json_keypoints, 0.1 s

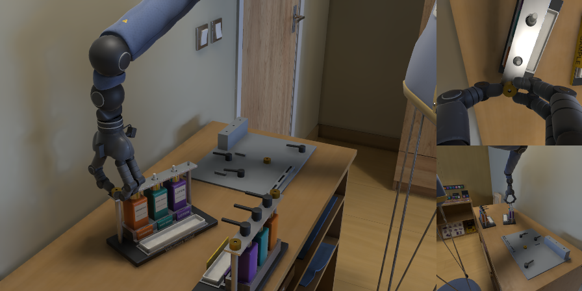R 899 -52 165, 0 0 -100, -81 59 0, 15, tips 0 -22 158, 15 15 160, -15 17 160. Base. Camera 705 1090 841, -5 -90 -43, -100 5 1
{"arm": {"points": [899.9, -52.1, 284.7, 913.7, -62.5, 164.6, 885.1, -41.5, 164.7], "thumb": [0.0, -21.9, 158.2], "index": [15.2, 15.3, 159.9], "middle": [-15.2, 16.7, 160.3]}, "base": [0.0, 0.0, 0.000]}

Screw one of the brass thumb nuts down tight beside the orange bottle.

{"arm": {"points": [899.1, -51.6, 285.1, 903.8, -61.2, 165.1, 893.2, -43.4, 165.1], "thumb": [0.0, -15.5, 155.7], "index": [15.2, 10.2, 158.0], "middle": [-15.2, 10.2, 157.4]}}
